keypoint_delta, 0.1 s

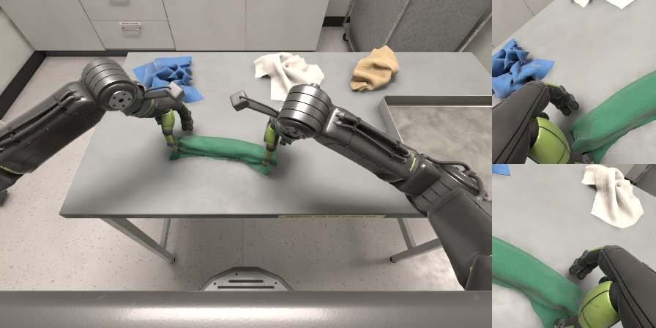R 54 470 335, -20 97 -14, 19 18 97, 64, tips 15 7 125, 24 86 126, 6 86 125, -10 40 66, -21 39 60. L -163 471 377, 14 97 -20, -19 -18 -97, 64, tips 15 -7 124, 24 -86 125, 6 -86 125, -10 -40 66, -21 -39 60. Base. Head 0 58. Camera 1327, 0 85 53, 100 0 0

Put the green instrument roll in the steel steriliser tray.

R500509502498497491499502499t500499500i500500500m500500500l500500500 L499509501500496491502501499t500500500i500500500m500500500l499500499 B500500500
